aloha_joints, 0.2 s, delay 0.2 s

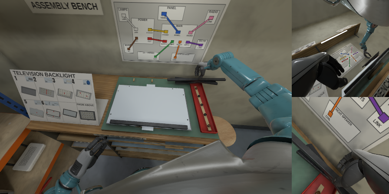R joints 38 55 -26 63 52 -51 13, 542 -565 102, 0 1 -100, 95 -32 -1, 30, tips 15 24 125, 21 69 125, 4 69 126. L joints 52 54 -125 113 -105 -63 142, 302 97 112, 56 -66 -50, -33 38 -87, 18, tips 15 -31 124, 21 -64 125, 4 -63 125. Torso joints 384. Base. Head -20 52. Camera 115 -26 613, 58 -21 -79, -34 -94 0
[0.902, 0.944, -2.180, 1.975, -1.828, -1.104, 2.484, 0.18, 0.015, -0.031, 0.124, 0.021, -0.064, 0.125, 0.004, -0.063, 0.125, 0.658, 0.965, -0.462, 1.098, 0.909, -0.894, 0.224, 0.31, 0.015, 0.024, 0.125, 0.021, 0.069, 0.125, 0.004, 0.069, 0.126, 0.384, 0.000, 0.000, 0.000, -0.348, 0.906]

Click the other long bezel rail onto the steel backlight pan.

[0.902, 0.944, -2.181, 1.974, -1.828, -1.105, 2.485, 0.18, 0.015, -0.031, 0.124, 0.021, -0.064, 0.125, 0.004, -0.063, 0.125, 0.654, 0.961, -0.463, 1.095, 0.903, -0.884, 0.222, 0.31, 0.015, 0.024, 0.125, 0.021, 0.069, 0.125, 0.004, 0.069, 0.125, 0.384, 0.000, 0.000, 0.000, -0.346, 0.906]
